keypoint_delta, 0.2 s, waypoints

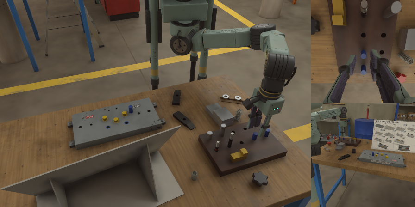R 336 640 621, 0 100 0, -31 0 95, 32. Base. Camera 731, -2 65 76, 100 2 0

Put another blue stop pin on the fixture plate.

R500505500500499500500499500 B500500500
